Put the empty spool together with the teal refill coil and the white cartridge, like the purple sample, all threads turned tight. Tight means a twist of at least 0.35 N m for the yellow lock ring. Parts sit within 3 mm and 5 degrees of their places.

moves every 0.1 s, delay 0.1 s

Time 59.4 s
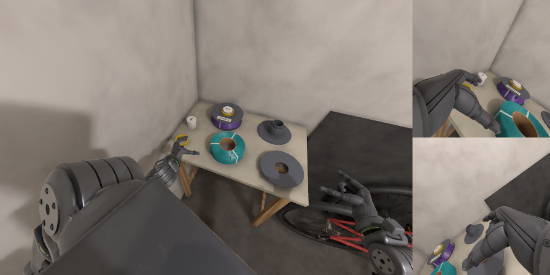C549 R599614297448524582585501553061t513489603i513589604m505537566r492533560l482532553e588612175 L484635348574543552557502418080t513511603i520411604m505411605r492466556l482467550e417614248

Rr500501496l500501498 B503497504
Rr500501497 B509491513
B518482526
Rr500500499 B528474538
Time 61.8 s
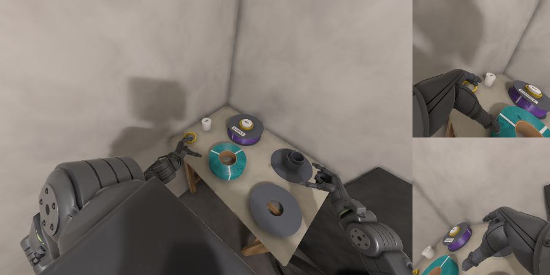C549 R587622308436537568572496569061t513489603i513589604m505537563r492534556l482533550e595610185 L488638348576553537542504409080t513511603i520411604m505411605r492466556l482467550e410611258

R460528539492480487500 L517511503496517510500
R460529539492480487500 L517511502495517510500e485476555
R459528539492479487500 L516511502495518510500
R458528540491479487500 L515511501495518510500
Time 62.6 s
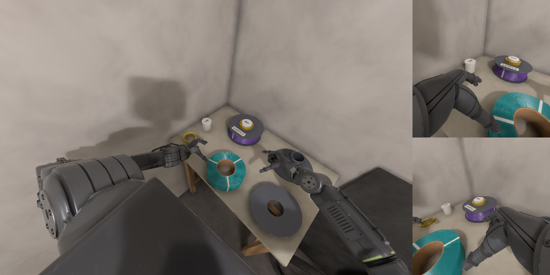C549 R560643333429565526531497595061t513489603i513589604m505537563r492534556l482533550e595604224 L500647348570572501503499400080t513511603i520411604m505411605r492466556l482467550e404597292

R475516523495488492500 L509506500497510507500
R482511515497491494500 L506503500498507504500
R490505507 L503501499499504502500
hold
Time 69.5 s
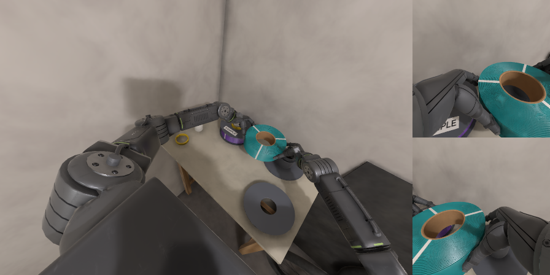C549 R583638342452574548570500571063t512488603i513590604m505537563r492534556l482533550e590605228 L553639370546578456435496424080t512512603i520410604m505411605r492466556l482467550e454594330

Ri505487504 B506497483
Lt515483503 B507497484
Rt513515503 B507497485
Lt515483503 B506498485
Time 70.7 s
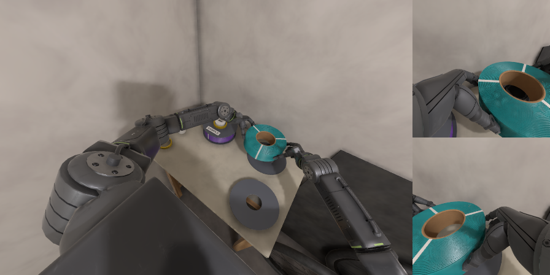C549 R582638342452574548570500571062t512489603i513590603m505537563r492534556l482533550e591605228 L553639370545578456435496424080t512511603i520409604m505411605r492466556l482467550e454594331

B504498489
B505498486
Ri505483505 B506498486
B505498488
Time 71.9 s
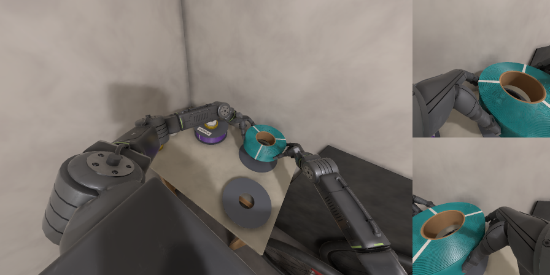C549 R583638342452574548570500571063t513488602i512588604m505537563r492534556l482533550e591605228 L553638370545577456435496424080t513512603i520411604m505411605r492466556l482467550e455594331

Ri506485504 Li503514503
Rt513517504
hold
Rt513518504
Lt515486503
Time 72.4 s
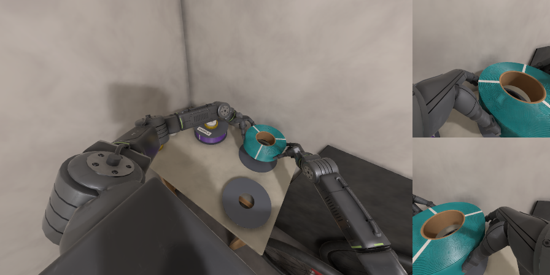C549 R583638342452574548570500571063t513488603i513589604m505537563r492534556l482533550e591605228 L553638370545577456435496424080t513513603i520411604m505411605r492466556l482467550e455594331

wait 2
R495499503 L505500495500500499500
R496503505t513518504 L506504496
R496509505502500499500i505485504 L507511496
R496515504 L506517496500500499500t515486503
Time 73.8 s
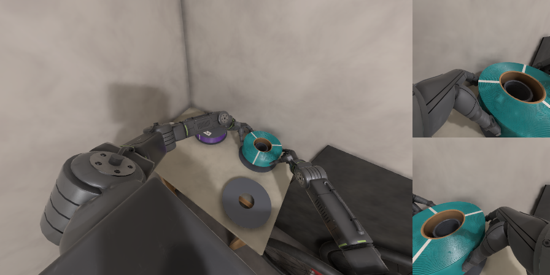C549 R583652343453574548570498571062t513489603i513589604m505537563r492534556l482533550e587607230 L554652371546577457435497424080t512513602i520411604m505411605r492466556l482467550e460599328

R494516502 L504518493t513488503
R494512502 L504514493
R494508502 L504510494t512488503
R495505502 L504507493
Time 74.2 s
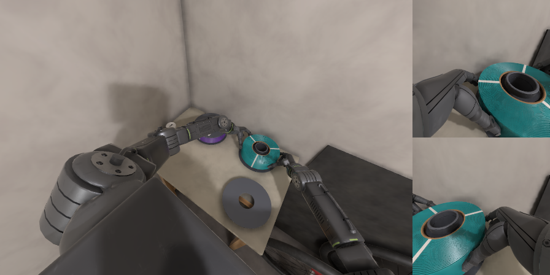C549 R583659343453574548570498571062t513489603i513589604m505537563r492534556l482533550e584609231 L554659371546577457435497424080t512513602i520411604m505411605r492466556l482467550e463602325

R495502502 L504504493
Rt512518503 Lt512487503
Lt511487503
hold
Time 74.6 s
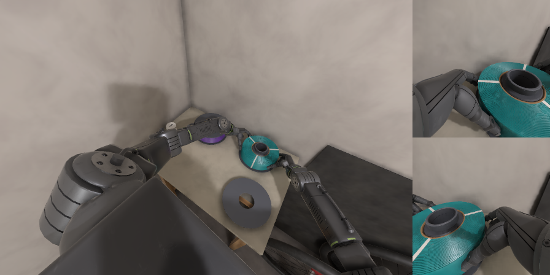C549 R583660343453574548570498571062t514489603i514589604m505537563r492534556l482533550e584609232 L554661371546577457435497424080t512513602i520411604m505411605r492466556l482467550e465603325

Rt510518503 Lt510488503i504515503
hold
Rt509519504i503484504 Lt510488503
Lt510488503i504515504
Rt509519504 Lt509488503i504516504
Li504515504
Rt508519504
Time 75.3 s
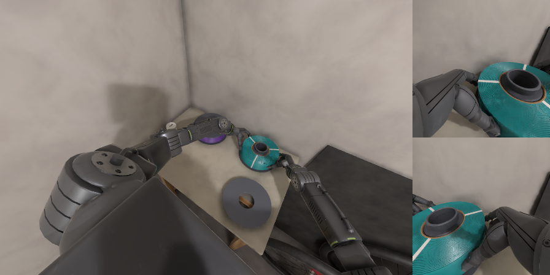C549 R583660343453574548570498571062t514488603i514589604m505537563r492534556l482533550e584609232 L554661371546577457435497424080t511512602i520410604m505411605r492466556l482467550e465603325

Ri503484504 Lt509489503
hold
L504500494t509489503
R496498500t507518504 L502500496i505515503
R499498497 L499499499t508489503
R502497494 L496498502i504515503
R505495492 L494495504
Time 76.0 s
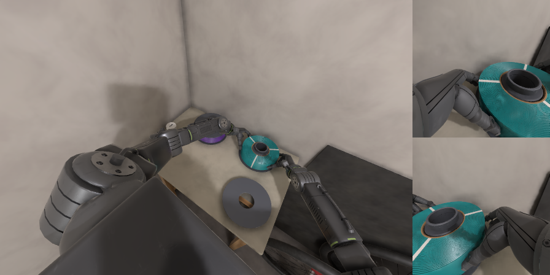C549 R583660342453574548570498571061t514489603i513589604m505537563r492534556l482533550e584609232 L554661372546577457435497424080t513512602i522411604m505411605r492466556l482467550e466603325

R505486492t505515503i502487503 L494486504
R503476493500500500500t504510502 L494476501
R499465491499499499500t502505501i500497501e516493488 L494466494501500501500t503495501i500506501
R495460485498499498500t501500500i500501500e518493484 L492461485502499502500t502498500e465481511
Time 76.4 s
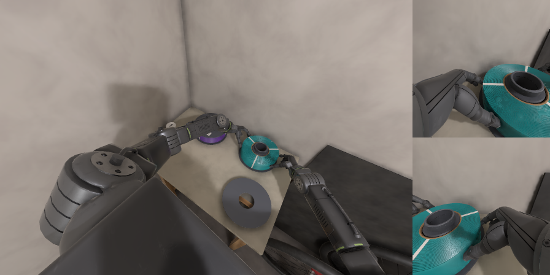C549 R585657340453574548570498571043t517501606i515577607m505537563r492534556l482533550e586609228 L552658373546577456435497424076t516504605i523421606m505411605r492466556l482467550e464602326

R490464472496498495500t500496499i500505499 L486465470504498504500t500499500e455479510
R486473460494497493500t496489497i498510497 L479474457505497506500t496506499i497491499e450480505
R482483450492496491500t495488497i498510497 L474483444506497509500t495508499i497487498e449485498
R480489444491496490500i498509497 L471489438507496510500t496507498i497488497
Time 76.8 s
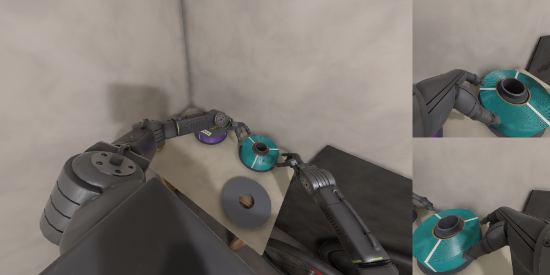C549 R583647335455577545569498572045t518501606i515579607m505537563r492534556l482533550e592608221 L549648368545580460436497423072t517502605i523424607m505411605r492466556l482467550e450596329

R478496440491495489500i499507498 L470495435508496510500t498504499
R477501439490495489500 L470500435509496510500
R477507439490495489500 L470506435509496510500
R477511440490495489500e505499466 L470510436508495510500
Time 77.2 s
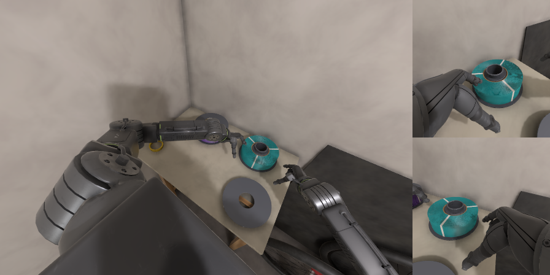C549 R576644315464587534565497576060t513490603i513588604m505537563r492534556l482533550e596609208 L538645347536589470440497420080t513510603i520414605m505411605r492466556l482467550e435594326

R478516441490495489500e503499467 L470515437508495510500
R479519443490495489500e501500470 L471518440508495510500
R481520448491496490500e498502473 L474519446507496509500
R484520456492497492500e497502477 L478518454506497508500
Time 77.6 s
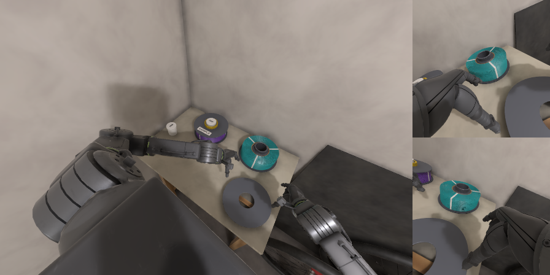C549 R569649295474594523561497579061t513490603i513589604m505537563r492534556l482533550e597609197 L528650327527595481445499416080t513511603i520414605m505411605r492466556l482467550e428597320

R487516467494497494500 L483514465505498506500
R491511478496498496500 L488511476503498504500
R495506487 L493506487
L497503494
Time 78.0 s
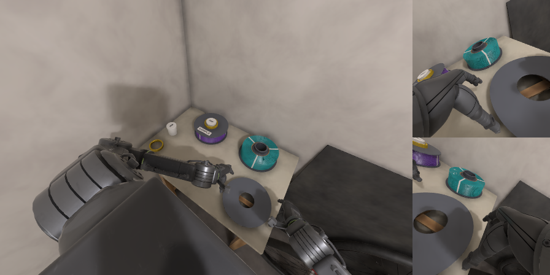C549 R565655283481597515558499582061t513490603i513589604m505537563r492534556l482533550e595610190 L521655315520597488448500415080t513511603i520414605m505411605r492466556l482467550e426602314

hold
hold
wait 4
R499500500 L499500499
hold
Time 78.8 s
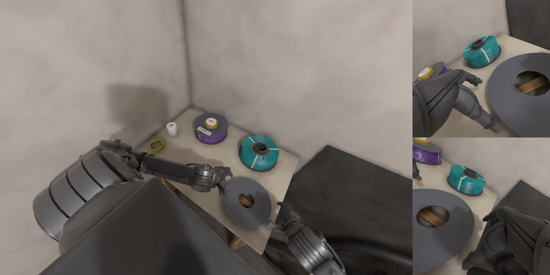C549 R564656282482597514558499582061t513490603i513589604m505537563r492534556l482533550e595610189 L521656313520597488449500414080t513511603i520414605m505411605r492466556l482467550e426603313

hold
hold
R499504501 L499503501
R498509502 L499508502500500501500
R498517502499499499500 L499517502
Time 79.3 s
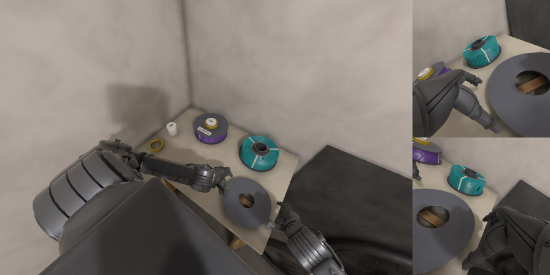C549 R564656282482597514558499582061t513490603i513589604m505537563r492534556l482533550e595610190 L520656313520597488449500414080t513511603i520414605m505411605r492466556l482467550e426603313

R497523502 L500523500
R496524502 L501524498500499500500
R495520503 L503520497
R494513503 L505513495
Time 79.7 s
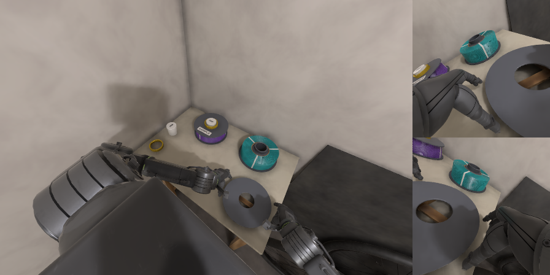C549 R563662283482598513557499582061t513490603i513589604m505537563r492534556l482533550e593613191 L520662314519598488449499414080t513511603i520414605m505411605r492466556l482467550e426605311

R493506504 L507506494
R493502504 L507502494
R494500503 L506500495
R495499502 L504499496
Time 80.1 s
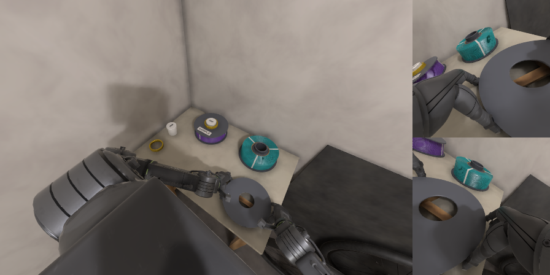C549 R561666284483598513557499582061t513490603i512590604m505537563r492534556l482533550e590615192 L522666312519597488449499414080t512511603i520414605m505411605r492466556l482467550e428608310

Li501496499
Rt502500500i503498501 Lt504499501
Rt503500500 Lt506499501i503496499
R497500500i504498501 Lt507498501
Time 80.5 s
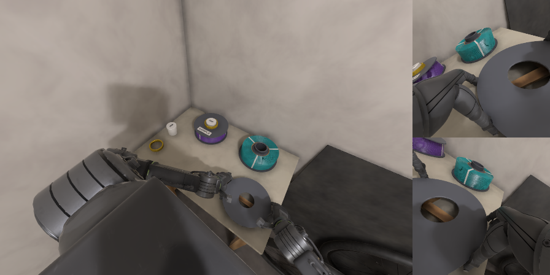C549 R561666285483598513557499582062t510490603i510590603m505537563r492534556l482533550e590615193 L523666312519598488449499414080t508512602i518411604m505411605r492466556l482467550e429609309

Rt504500500 Lt508497502
Ri505498501 Lt508497502
Lt508498501i503500500
Rt504499500i505498501 Lt509497502
Ri505498501 Lt510497501
hold
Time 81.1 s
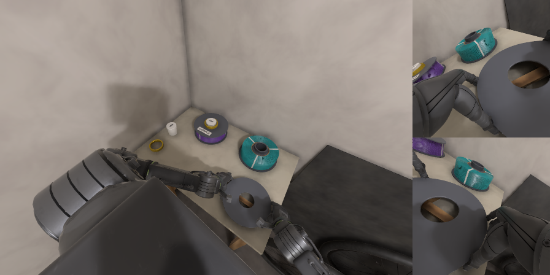C549 R561666285483598513557499582061t512489603i511589603m505537563r492534556l482533550e590615193 L523666312519597488449499414080t510512603i520410604m505411605r492466556l482467550e429609309

Ri506498501 Lt510496502
Rt504500500 Lt510494503
Ri506496502
Rt504501500i505494503 Lt511494502i503501500
Ri505492503
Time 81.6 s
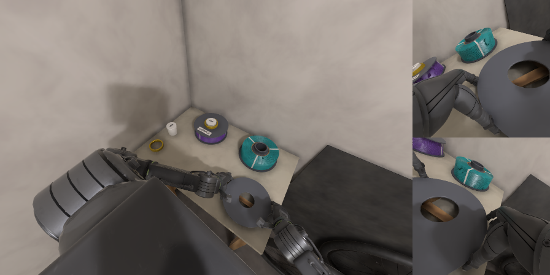C549 R561666285483598513558499582061t513489603i512589603m505537563r492534556l482533550e590615193 L523666312519597488449499414080t511511603i520410604m505411605r492466556l482467550e429609309

R496496500t504501500i505491503 L503496498
R496491501t506502500i505490503 L503492498
R498483506t506503501i505490503e506495508 L505484503e504496508
R501476513 L507476509t510494502
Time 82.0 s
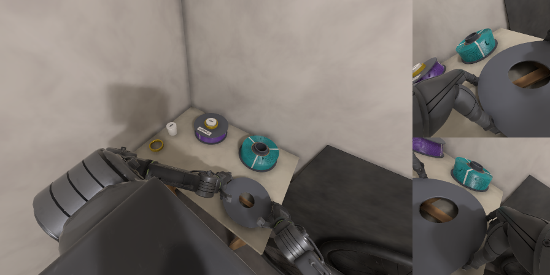C549 R561665285483598513558499582059t514490603i512586604m505537563r492534556l482533550e590615193 L523665312519597488449500414080t512512603i520412605m505411605r492466556l482467550e429608310

R506470527500498501500t503504501i505490503 L512470523500499500500
R511468541500497501500t503504501 L516467536500498500500
R517468553500496500500i506490503 L522468547500497500500t511493502i502498499
R521471560t503504500e507486551 L526471553
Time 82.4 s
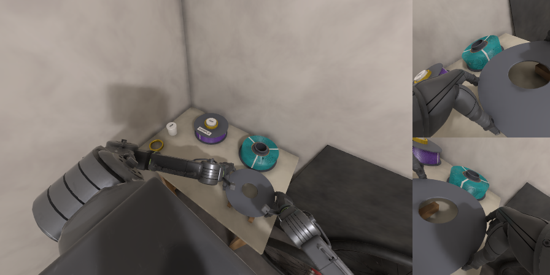C549 R565656294482598513557500582060t514489602i512585605m505537563r492534556l482533550e593613199 L526656321519598488450499413080t512512603i520412605m505411605r492466556l482467550e430605315

R524475562501496500500t502504500e505483552 L530475556501497500500
R526479562e503482552 L533479557t511493502
R527485562501497500500e498482552 L534485557t512493502i503498499
R526491562500497500500 L533490558501498499500
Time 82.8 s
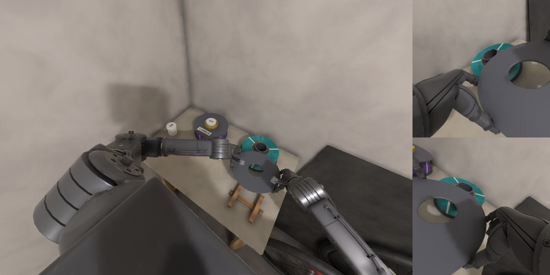C549 R574649314482598513555500583057t513491602i513585605m505537563r492534556l482533550e595608215 L535649340518598489452499412080t512511603i520412605m505411605r492466556l482467550e438602321

R523499562t502502501 L531498558
R519506560t501502501i505492502 L527506557t511492502e538497511
R515507553t500503501i506492502 L523508550
R512505545t504503501 L520505541t510492502i503497498
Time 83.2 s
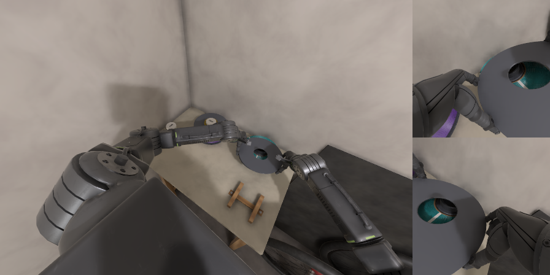C549 R584649334481598511554501584057t513491602i513584605m505537563r492534556l482533550e591602232 L544650359519598489452499412080t512511603i520412605m505411605r492466556l482467550e449601325

R508501533502498499500t504502501 L517500529501498499500
R505499522t503502501 L513498518t509493502
R501498512t501502501 L509498509
Rt504502501 Lt509494502
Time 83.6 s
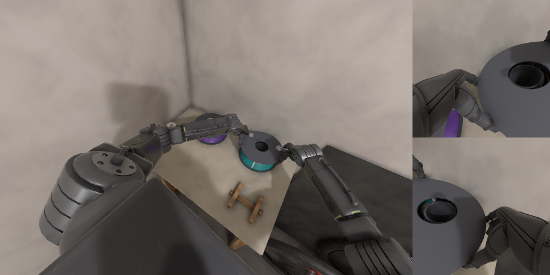C549 R588651344482598512554500584056t513491603i513583605m505537563r492534556l482533550e585598243 L548651369519597489453499412080t511509603i520411604m505411605r492466556l482467550e457600327

Rt503502500 Lt509494501
R495498501500498500500i505493502 Lt508494501
Rt505501500 Li503498498
Rt503501500 Lt508496501
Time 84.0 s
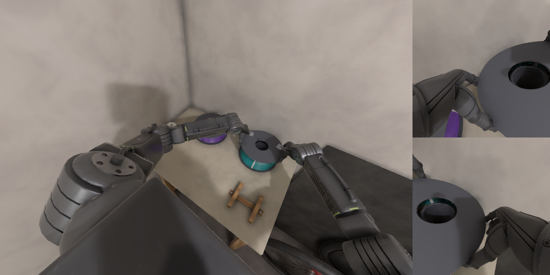C549 R588651345482598512554499584055t513493603i514583605m505537563r492534556l482533550e584597245 L549651370519598489454500411080t511507603i520410604m505411605r492466556l482467550e458600327

Ri504493502 Lt508499500
Rt505501500 Lt508501499i502498498
Rt505500500
Rt504500500i504494501 Lt504500500
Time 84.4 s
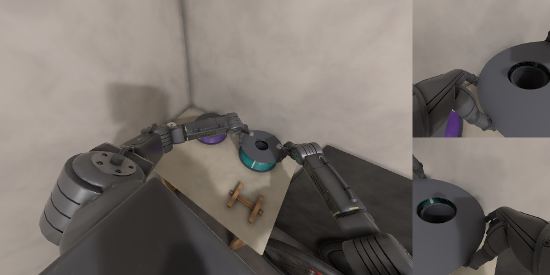C549 R588651346482598512554499584055t514493603i514583606m505537563r492534556l482533550e584597245 L549651370519598489454500411080t510507603i520409604m505411605r492466556l482467550e458600327

Rt502501500 Lt502499500
Ri504496501 Lt506498501
Ri503497501
Li504498498
hold
Li505498498
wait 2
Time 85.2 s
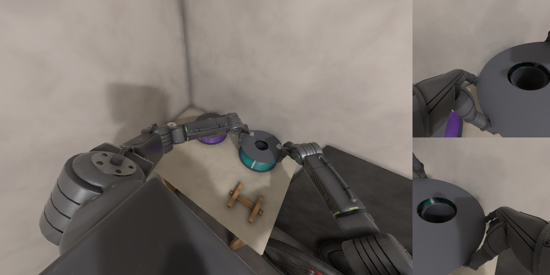C549 R588651346482598512554499584054t514493603i513582606m505537563r492534556l482533550e584597245 L549651371520598490454500411080t509510602i520409603m505411605r492466556l482467550e458600327

Ri503496501 Lt507497501
hold
R497499499501498499500 L505499496501501499500
R498501499502498499500 L505502496i504499499
R498505499 L505505496502500499500t505496501i504499499
R497507499501499499500i504496501 L504507497501500499500t506496501i504499499
R496508500 L503508497t506497501i504499499
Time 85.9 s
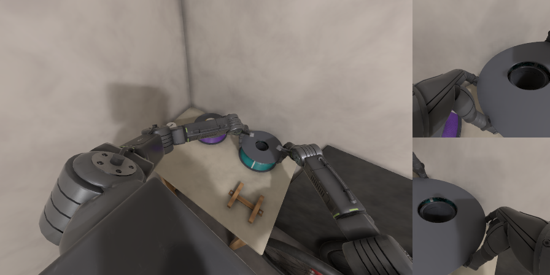C549 R589652345483598513553498585054t514493603i513582605m505537563r492534556l482533550e584598244 L549652370520597490454501411080t510510602i520409604m505411605r492466556l482467550e459601327

R496507500i504496501 L503507497
R496506500 L503506497
R496506500i504496501 L503506497
R496506500 L503506496i503498499
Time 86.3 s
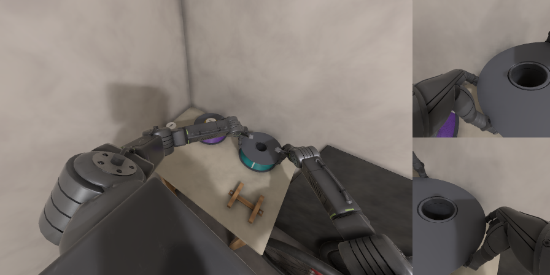C549 R589655345483598514553497584054t514493603i513581605m505537563r492534556l482533550e583598245 L549655371521597490454501411080t510510602i521409604m505411605r492466556l482467550e459602326

R496506500i504495501 L503506496
R496505500 L503506496
R496504500i504495502 L503504497i503499499
L503502497i503499499
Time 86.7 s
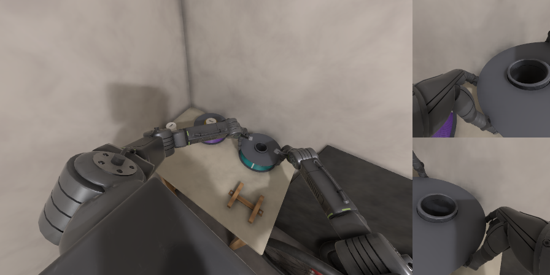C549 R589657345483598513553497584053t514493603i513580605m505537563r492534556l482533550e582599245 L549657370521597490454501411080t510510602i520409603m505411605r492466556l482467550e460603325

Li503499499
Ri505494501 Li503499499
Li503499499
Ri505495501 Li503499499
Li503499499
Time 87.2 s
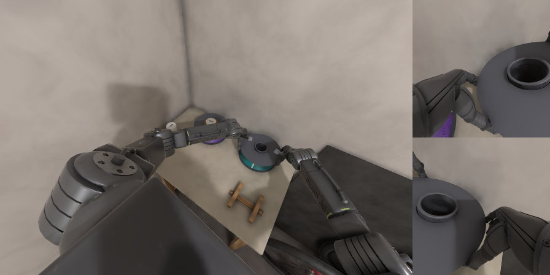C549 R589658346484598514553497584053t515493603i513580606m505537563r492534556l482533550e581599246 L549658371521597491454501411080t510511602i520409604m505411605r492466556l482467550e460603325

Li503499499
Li503499499
Li503499499
Ri504495501 Li503499499
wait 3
R498499500i504495502 L500500498
R500499500 L497499499
R504497499 L493497502
R507493496i503495501 L490493504i502498499
R506482496500500501500t502500500i502497500 L489482504
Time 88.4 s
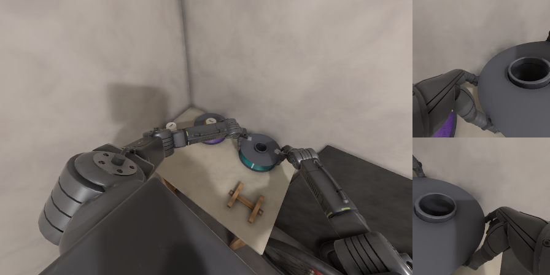C549 R590657346483598514553497585053t515493603i515579607m505537563r492534556l482533550e581599246 L548658371521597490454501411080t513510602i522410604m505411605r492466556l482467550e459603325

R503472496501501501500t499498501i502500500 L487472502501499501500t500500501i498499499
R499468496504503502500t497497501i498509498e515496491 L477470499501497501500t496502501i498500500
R495471495506506504500i496512497e513499489 L465475498500494502500t497503500
R493478494508509506500t498498500i496510497 L450483498500492503500t499502500
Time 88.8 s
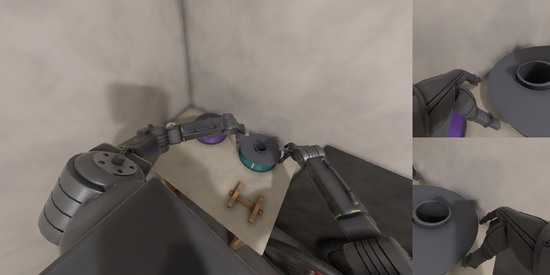C549 R591650345482597515554497584054t515491603i517578607m505537563r492534556l482533550e585598243 L544651372521597491455502411080t514508603i521412605m505411605r492466556l482467550e454600327

R491483494509511507500 L439488498500491504500t500501500e452480499
R490487494510512507500i499503500 L432493498500490504500t500501500e448477497
R489489494510513508500 L430495498500490504500e448474494
R489492494511513508500 L429497498500489505500e450471492
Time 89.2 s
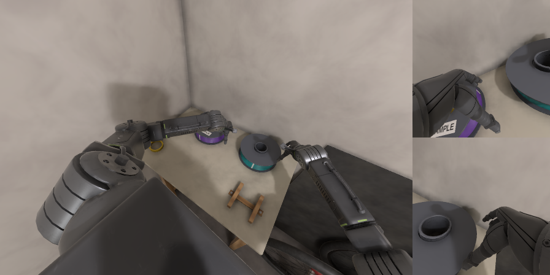C549 R588644344478594527564493577061t513489603i513589604m505537563r492534556l482533550e588600238 L525646372518598494464501407080t513510603i520413605m505411605r492466556l482467550e438594327

R489493494511513508500 L429499498500489505500e454467491
R490496494511513508500 L429501498500489505500e457463490
R490498494511513508500 L429503498500489505500e461459490
R489500495511513507500 L429505498501489505500
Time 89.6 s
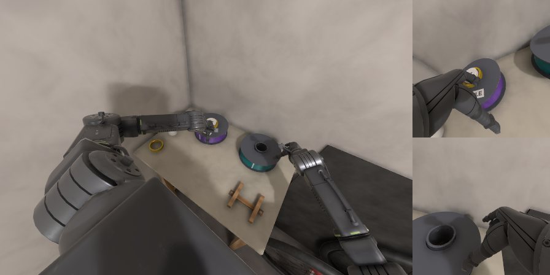C549 R585641343475588541575490565061t513489603i513588604m505537563r492534556l482533550e586606234 L502646373514599496476499403080t513511603i520412605m505411605r492466556l482467550e421583324

R489502495511513507500 L430506498501490505500
R489503495511513507500 L430508498500490505500
R489505494511513508500 L431509498500490504500
R489506494511513508500 L431511498500489504500
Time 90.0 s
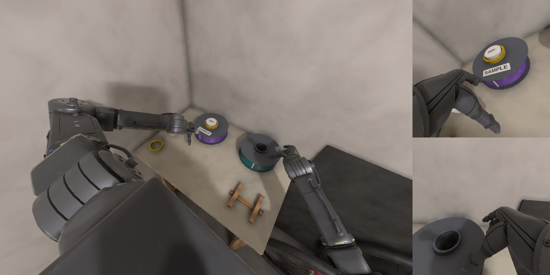C549 R581641343475579556585490552061t513489603i513588604m505537563r492534556l482533550e580613230 L478648373509600498488499401080t513511603i520412605m505411605r492466556l482467550e411568321

R489508494511512508500 L431512498500489505500
R489510494510512507500 L431514499500489505500
R489511495510512507500 L432515499501490505500
R489511495510512506500 L438515498501491504500
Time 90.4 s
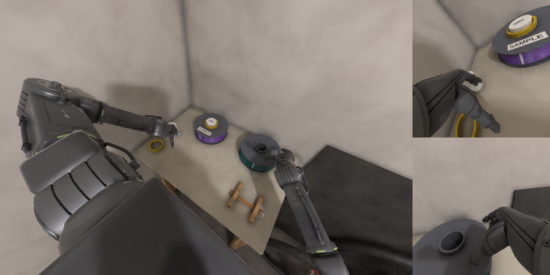C549 R578643342477571567591492540061t513489603i513588604m505537563r492534556l482533550e572619227 L458652373505600499499499400080t513511603i520412605m505411605r492466556l482467550e408556319

R491510496509510506500 L445513498501492504500
R493508496506508504500 L459510498500493503500
R496506497504506503500 L472507498
L485504498
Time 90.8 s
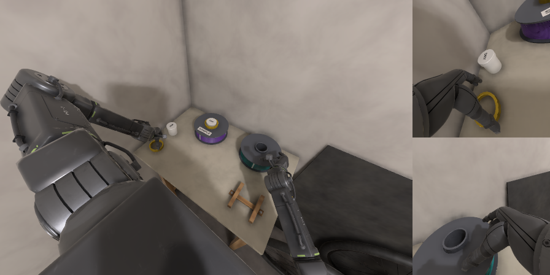C549 R575647341482561577596495526061t513489603i513588604m505537563r492534556l482533550e564623225 L436658373501600500510500401080t513511603i520412605m505411605r492466556l482467550e408552319

L493501499500499501500
hold
hold
hold
